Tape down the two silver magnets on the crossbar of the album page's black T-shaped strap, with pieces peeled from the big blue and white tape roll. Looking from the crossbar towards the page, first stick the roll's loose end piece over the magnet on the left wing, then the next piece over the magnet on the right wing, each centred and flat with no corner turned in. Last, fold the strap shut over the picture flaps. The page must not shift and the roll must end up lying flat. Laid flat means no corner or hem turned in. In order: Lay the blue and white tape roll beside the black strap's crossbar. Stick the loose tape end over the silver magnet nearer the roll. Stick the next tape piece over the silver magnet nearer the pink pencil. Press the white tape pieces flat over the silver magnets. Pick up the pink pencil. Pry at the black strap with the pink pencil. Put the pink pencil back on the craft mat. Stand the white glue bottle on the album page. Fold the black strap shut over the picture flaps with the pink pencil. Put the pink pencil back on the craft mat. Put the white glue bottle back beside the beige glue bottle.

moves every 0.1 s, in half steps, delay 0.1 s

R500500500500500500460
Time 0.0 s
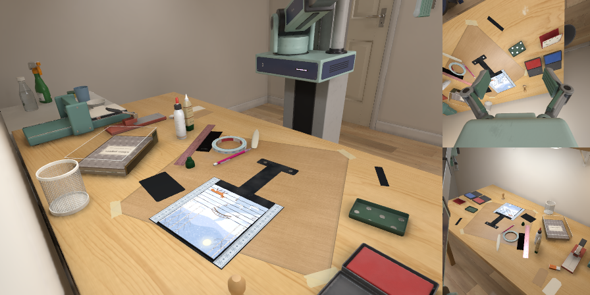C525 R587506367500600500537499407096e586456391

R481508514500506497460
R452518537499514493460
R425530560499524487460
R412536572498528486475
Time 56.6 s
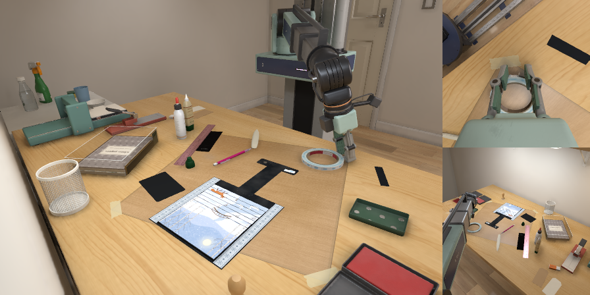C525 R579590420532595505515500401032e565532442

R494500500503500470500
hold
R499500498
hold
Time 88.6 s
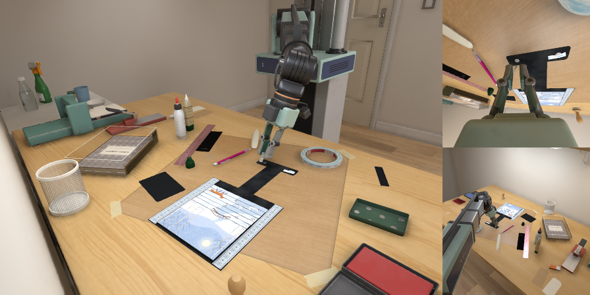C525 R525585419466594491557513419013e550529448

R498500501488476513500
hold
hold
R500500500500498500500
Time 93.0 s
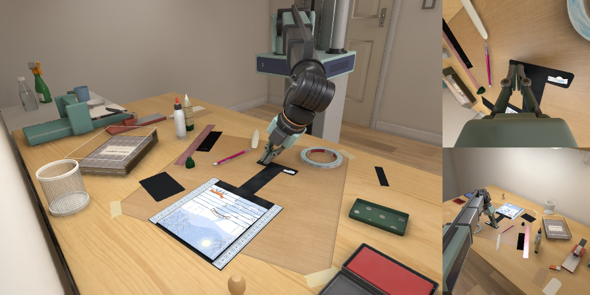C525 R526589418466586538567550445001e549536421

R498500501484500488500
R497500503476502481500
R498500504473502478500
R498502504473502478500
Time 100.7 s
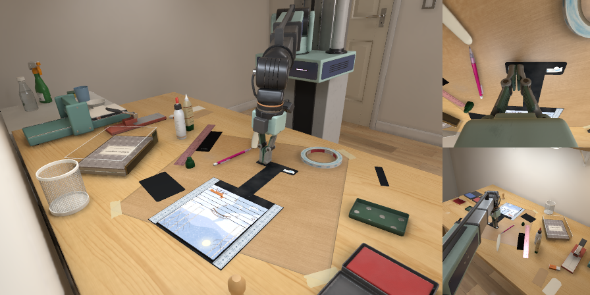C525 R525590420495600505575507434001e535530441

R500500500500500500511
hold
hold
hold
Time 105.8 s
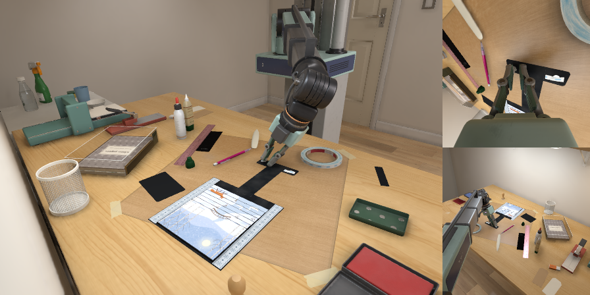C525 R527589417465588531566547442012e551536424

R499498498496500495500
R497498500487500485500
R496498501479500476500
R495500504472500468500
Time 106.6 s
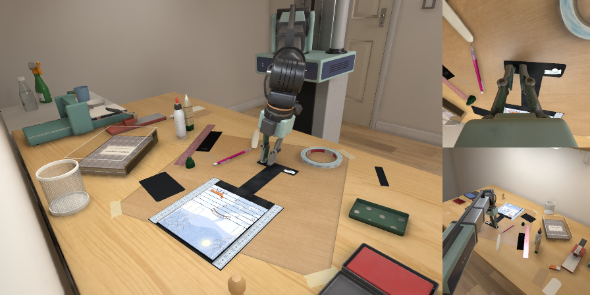C525 R526589418488599511574517435012e541531434

R495498504468500464500
R495498504467500465500
R494498505466500464500
R495498504467500462500
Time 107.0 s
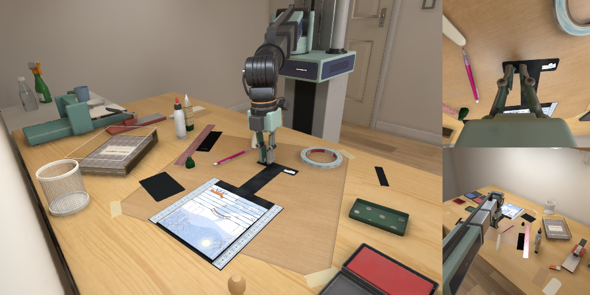C525 R526589419508599493575489434012e530529445

R494498505467500462500
R494500505468500464500
R494500505470500465500
R495500504479500476500
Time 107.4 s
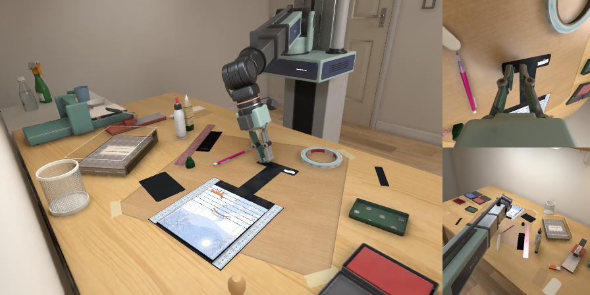C525 R525589420529592475569462439012e520532455

R496500501488500486500
hold
R500500500
hold
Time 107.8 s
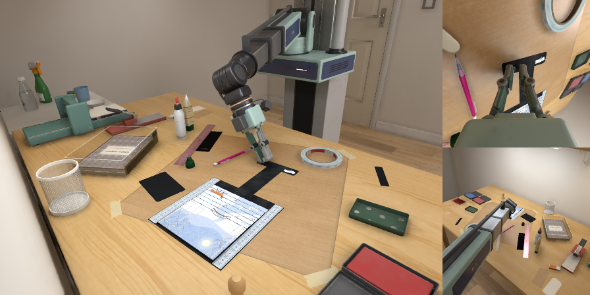C525 R524589420537588469566452442012e514535460

hold
hold
hold
R500500500500488500500
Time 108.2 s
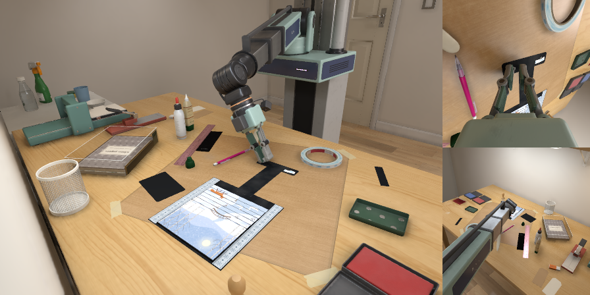C525 R524589420537588469566452442012e514535460

R499500498500476500500
R499500498500476500500
hold
hold
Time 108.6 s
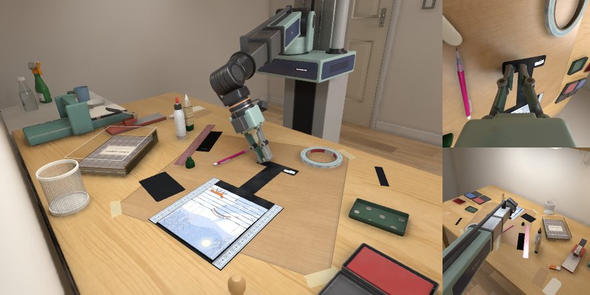C525 R524589420540588473572452449012e513535458

hold
hold
R500500500499502498500
R498500501495510494500
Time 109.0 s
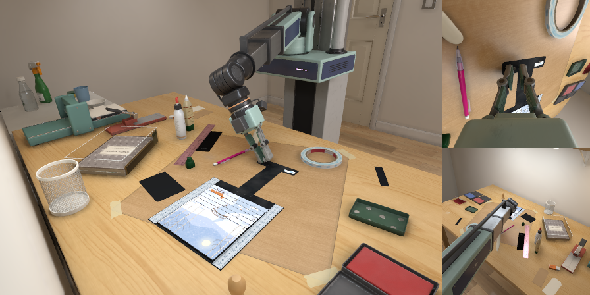C525 R524589420540588473572452450012e512535457

R497500503489520488500
R497500503487526485500
R497500503486528483500
R497502503489520488500
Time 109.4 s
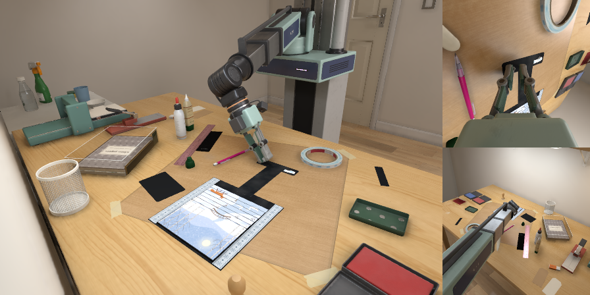C525 R524589420542583464564445446012e512537461

R500504503
R500504500497504497500
R500506500
R502506499507500505500
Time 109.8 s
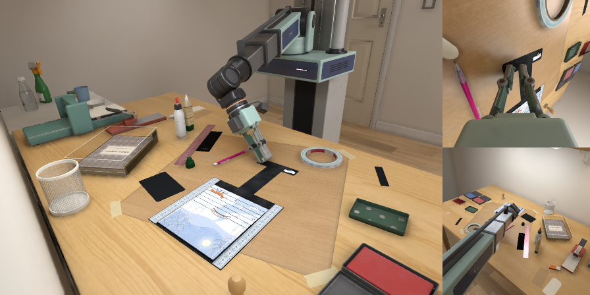C525 R523589420543580458557440444012e511539466

R503506497512500511500
R505506496516500515500
R505506496516500518500
R503506497517500517500
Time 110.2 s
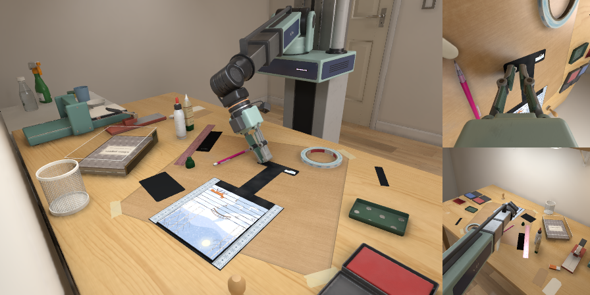C525 R524589420538585463560447440011e513538464

R503504497519500518500
R505506496519498518500
R505504496517498517500
R503504497512500514500
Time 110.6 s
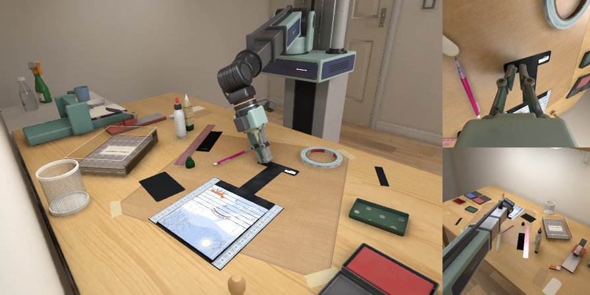C525 R524590420529591471565459436011e517535459

R502504499507500508500
hold
hold
hold
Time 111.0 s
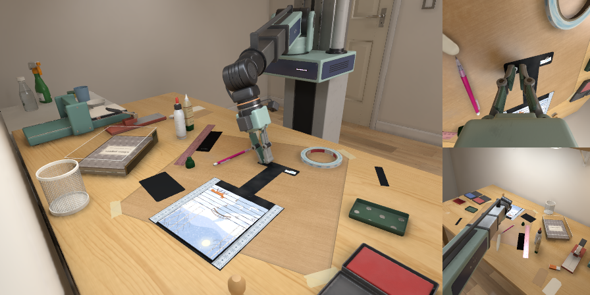C525 R524590420525593475567464435011e520533456

R502500499501500502500
R503498497504500505500
R505496496513502512500
R505498496521504521500
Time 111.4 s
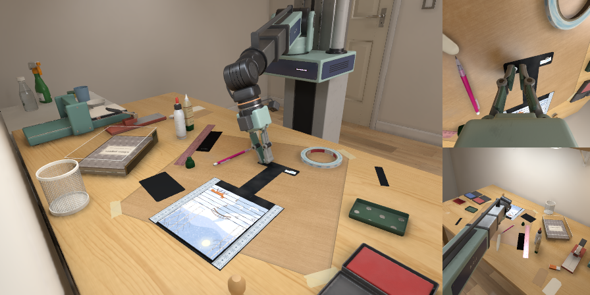C525 R525590419524594476567466434011e520533456

R506500495528504526500
R506500495529506527500
R506500495531506529500
R505500493528506529500
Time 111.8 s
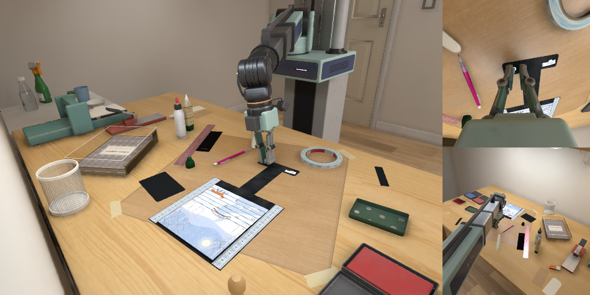C525 R526590419510599490569486429012e527531449

R503500495521504521500
hold
R500500500
hold
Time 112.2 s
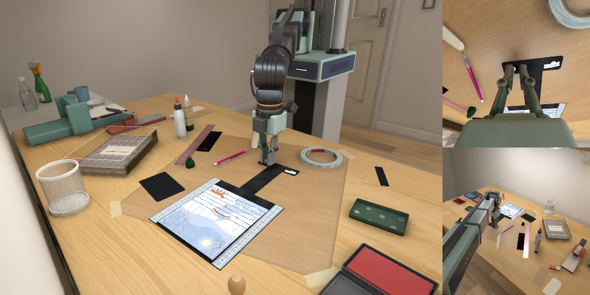C525 R526590418499600501568502426012e534530441

hold
R500500500500500500516
hold
hold
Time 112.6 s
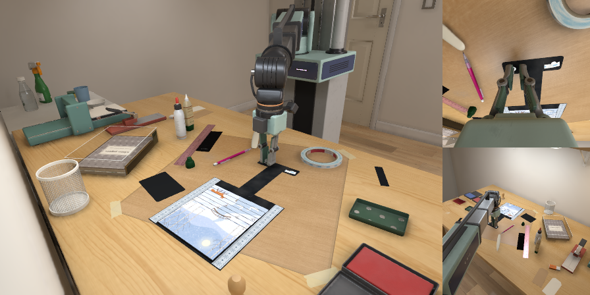C525 R526590418499600502568502426012e534530441

hold
hold
hold
hold
R500500500500500500484
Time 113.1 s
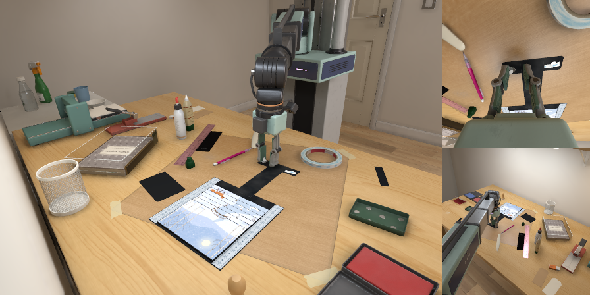C525 R526590418499600502568502426028e534530441

hold
hold
hold
hold
hold
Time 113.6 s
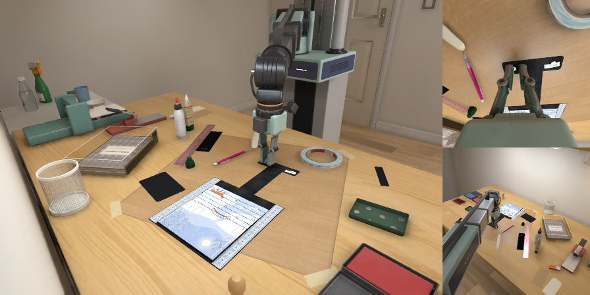C525 R526590418499600502568502426012e534530441

hold
hold
R503500497511500509508
R503500495517500517500
R505500493517500517500
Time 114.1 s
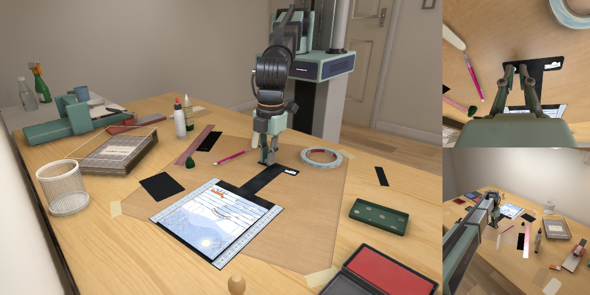C525 R526590418496600504567506426014e535530440

R502500496
hold
hold
hold
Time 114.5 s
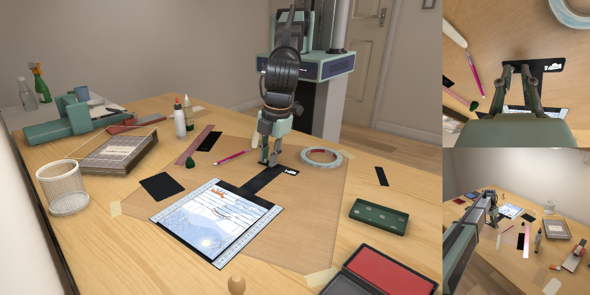C525 R527590417490599510567514427020e538530435

hold
hold
R500502500
hold
R500504500
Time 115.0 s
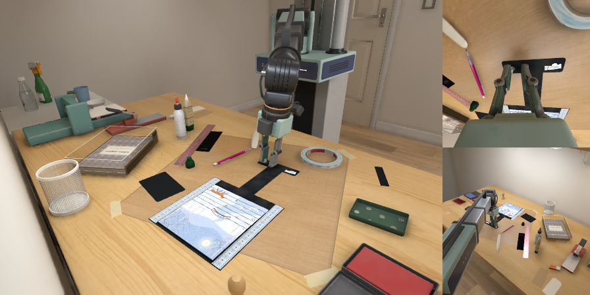C525 R527590417490599510567514427020e538530435

hold
R500504500
hold
R500500500
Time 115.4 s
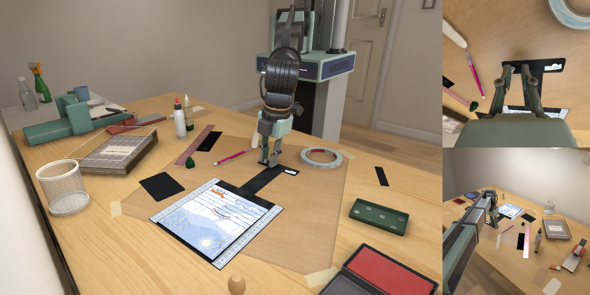C525 R527590417490599510567514427020e538531435

hold
hold
hold
hold
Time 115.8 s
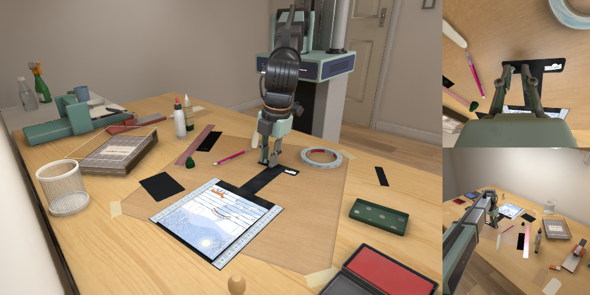C525 R527590417490599510567514427020e538531435

hold
hold
R500502500
R500504500
hold
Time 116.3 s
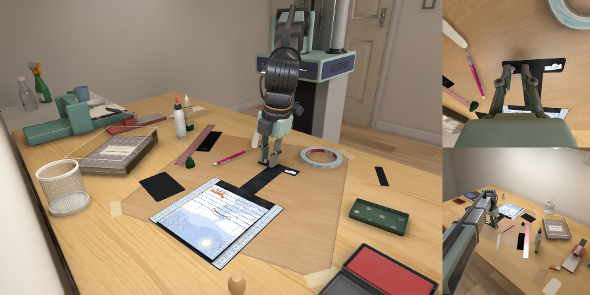C525 R527590417490599510567514427020e538531435

hold
hold
R500504500502500499492
hold
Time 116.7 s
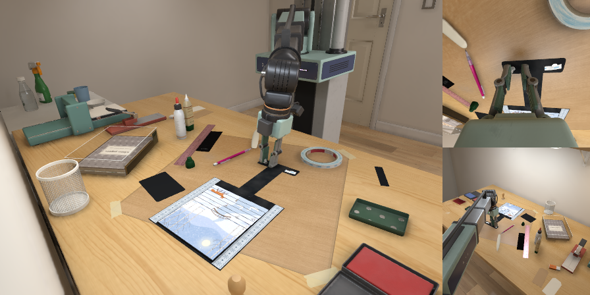C525 R527590417490599510567514427020e538531435

hold
hold
hold
hold
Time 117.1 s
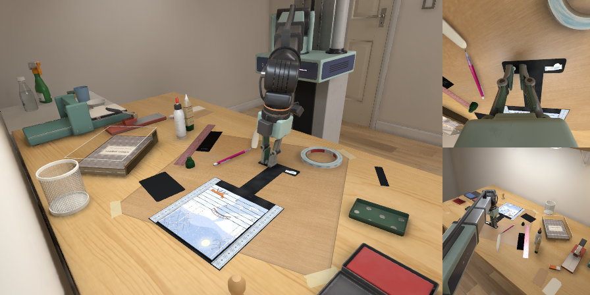C525 R527590417491599510567514427012e538531435

hold
hold
hold
hold
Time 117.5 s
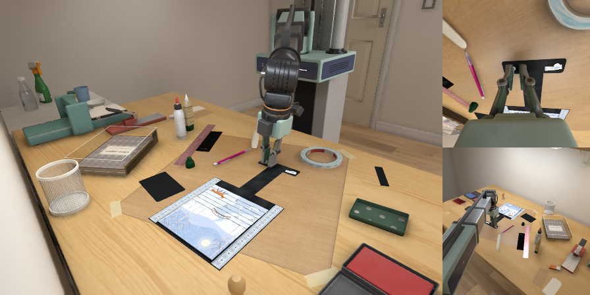C525 R527590417491599510567514427012e538531435

hold
hold
hold
hold
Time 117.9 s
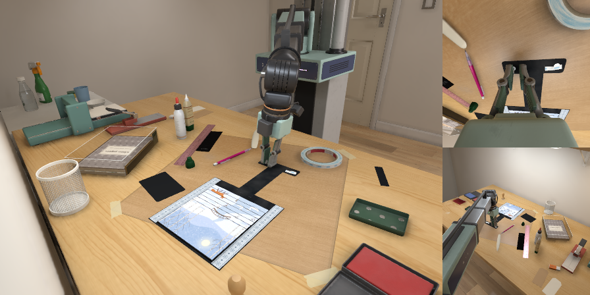C525 R527590417491599510567514427012e538531435

hold
R500504500501500502500
R500504500504500505500
R502502499508500509500
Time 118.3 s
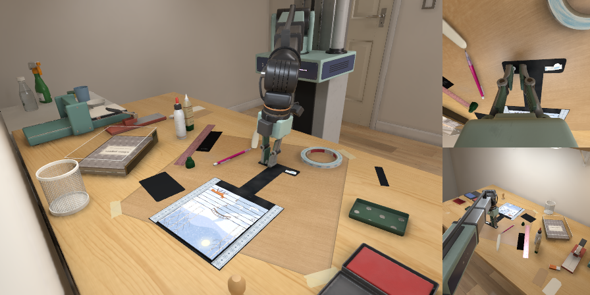C525 R527590417491599510567514427012e538531435

R502502499512500511500
R502502499512500511500
R502502499512500511500
R502502499512500511500
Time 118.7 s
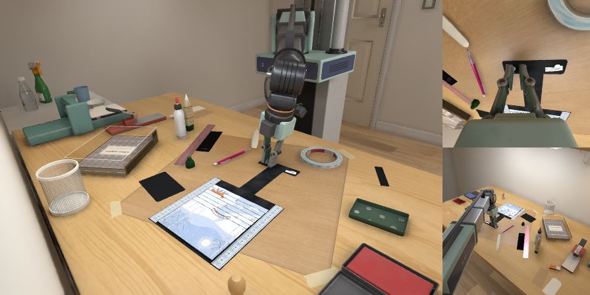C525 R527590417486598515566521428012e541531432

R502502499513500512500
R502502499513500512500
hold
hold
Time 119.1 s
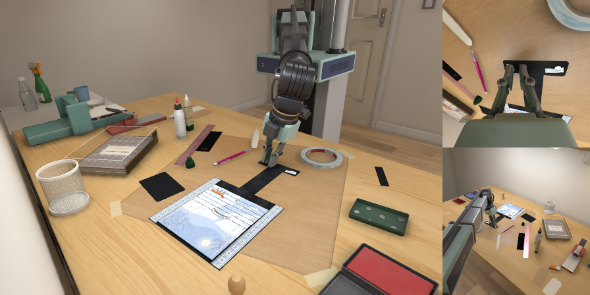C525 R527590417480595522564530430012e544532428

hold
hold
hold
hold
hold
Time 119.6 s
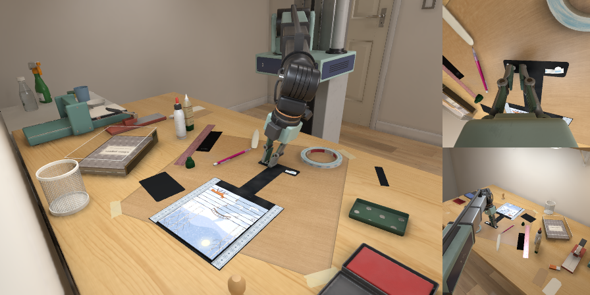C525 R527590416478595524564532430012e545533427

hold
R498498501499502496500
R498496501495504494500
R497492500485506486500
R497492500477510480500
R499494498472512477500
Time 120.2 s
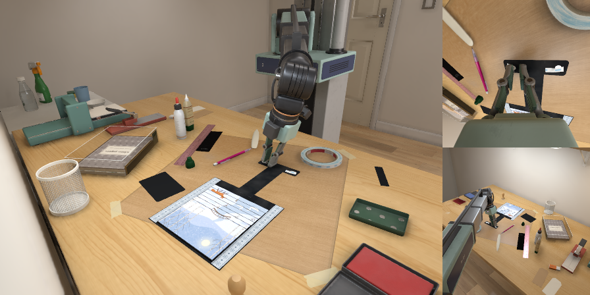C525 R527589417481596521563528428012e543532429

R500496497472512477500
R502500496474512480500
R503502495477512483500
R503504495480512486500
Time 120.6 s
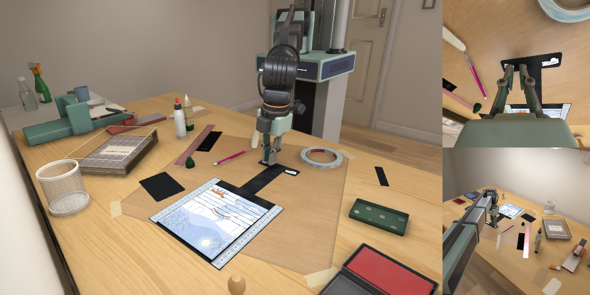C525 R527588416495600507561509421012e537529436

R505506493482512489500
R505506493485508489500
R503504495488504492500
R502502496
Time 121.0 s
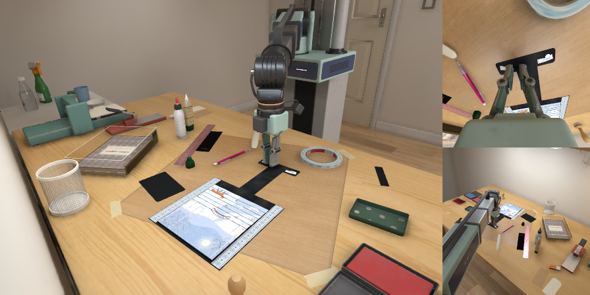C525 R528589415502600497556496417012e534530441

hold
R502500499499500498500
hold
R500500500
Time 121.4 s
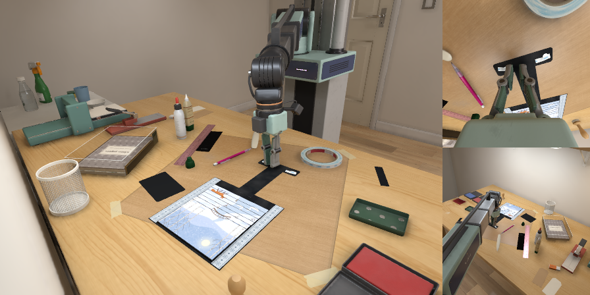C525 R528589415505600493555492417012e533530442

hold
R499502498
R499502496499504498500
R499504496496504498500
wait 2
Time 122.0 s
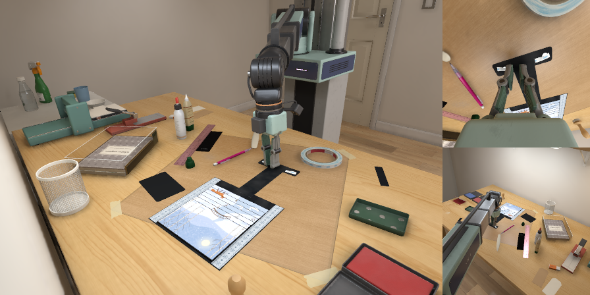C525 R528590414505600492554491416012e532530442

hold
hold
hold
R502502499
hold
R500504500
hold
R500504500
R500506500
R500500500
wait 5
R500502500
R500504500
hold
hold
hold
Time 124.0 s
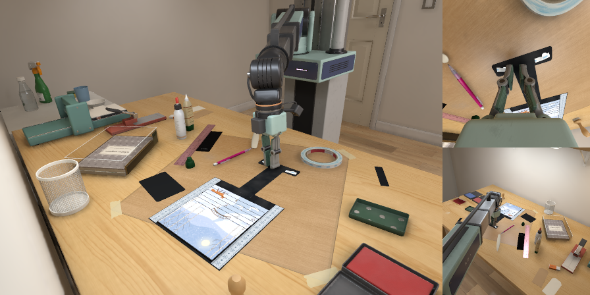C525 R528590414506599491554490416012e532531443

R500496500
R499488498
R498476491
R495466486
R495472486
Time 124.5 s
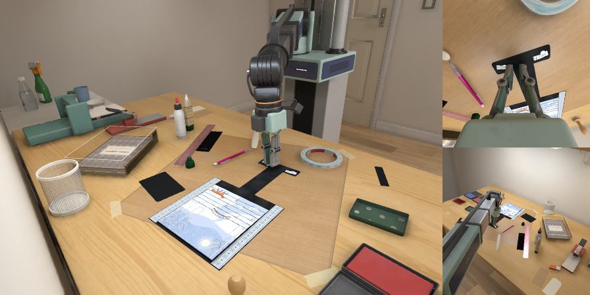C525 R528588413506599491554490416012e532529442

hold
hold
hold
hold
R509500495508470503534
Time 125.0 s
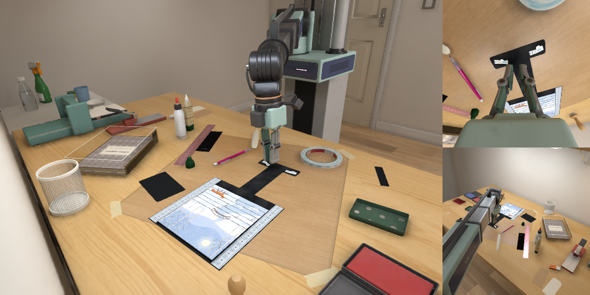C525 R527585412506599491554490416012e532526441

R519502491517440507500
R528502486525416507500
R529504485528410508500
R529506485530408503500
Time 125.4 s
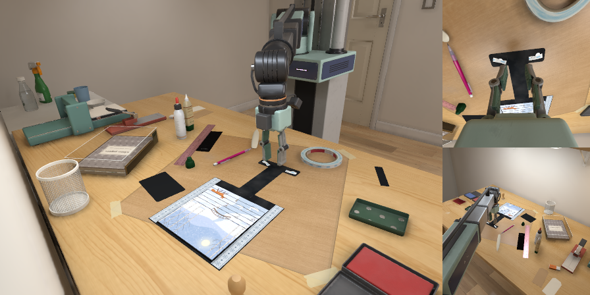C525 R530585411504600500574497432045e534526435

R529508485530410501500
R529510485531410496500
R528512486530416495500
R519510491523440496500
